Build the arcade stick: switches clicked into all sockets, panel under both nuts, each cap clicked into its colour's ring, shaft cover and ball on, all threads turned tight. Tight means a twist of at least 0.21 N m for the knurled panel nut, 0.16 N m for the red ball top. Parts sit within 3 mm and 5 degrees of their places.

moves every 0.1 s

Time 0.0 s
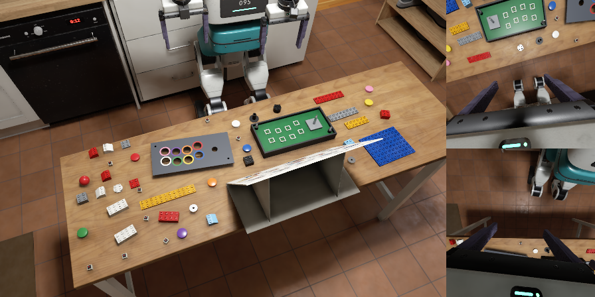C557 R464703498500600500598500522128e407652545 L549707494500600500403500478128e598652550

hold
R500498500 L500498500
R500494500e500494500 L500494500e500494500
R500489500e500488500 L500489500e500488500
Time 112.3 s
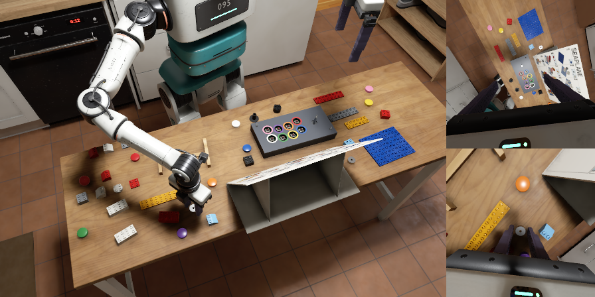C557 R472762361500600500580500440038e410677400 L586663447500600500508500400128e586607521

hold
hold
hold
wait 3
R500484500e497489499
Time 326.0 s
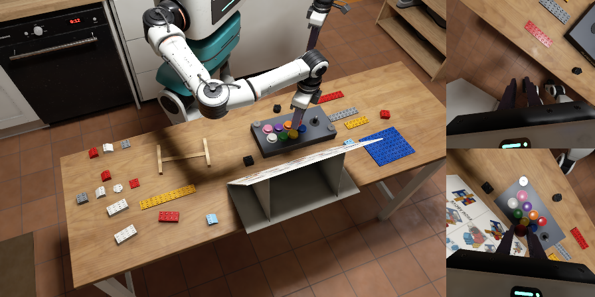C557 R563731429499600500543500590033e491669399 L586728521500600500458500409024e587657596

R546505535500478499500
R543507533500481499500
R538510529500484499500
R527514520500489498500
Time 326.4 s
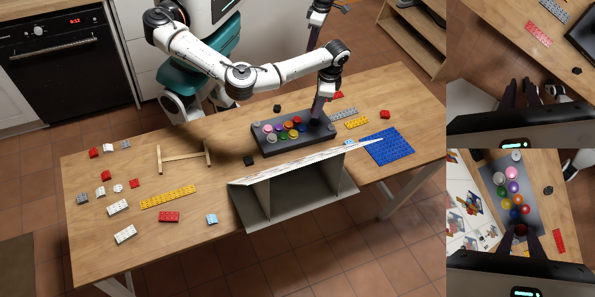C557 R580735443499600500516500599033e509669415 L586728521500600500458500409024e587657596

R516514511500494498500
R507509503500497499500
R502503500
hold
hold
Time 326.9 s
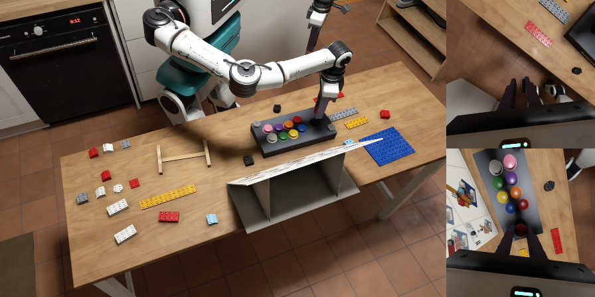C557 R583738445500600500512500599033e512670419 L586728521500600500458500409024e586657596

R500503500
R500505500
R500505500
R500504500
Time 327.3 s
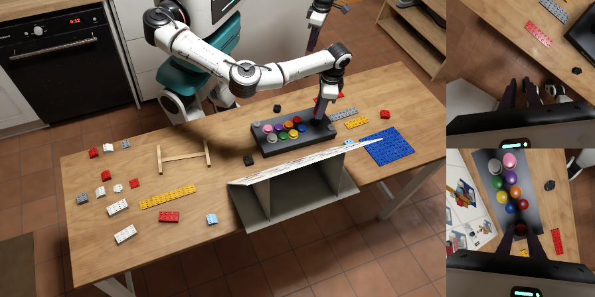C557 R583740445500600500512500599033e512671420 L586728521500600500458500409024e586657596

R499504500
R500505500
R500505500
R500503500
